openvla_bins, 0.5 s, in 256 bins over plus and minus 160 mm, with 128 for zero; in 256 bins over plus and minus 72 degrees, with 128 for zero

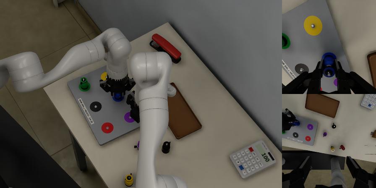R 15 82 1438, -3 49 87, 71 62 -33, 85. L -87 -9 1772, -3 49 87, 100 -7 7, 27. Camera 1594, 3 -49 -87

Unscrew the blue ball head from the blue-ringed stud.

128 128 128 128 128 128 255 128 128 128 130 102 81 52
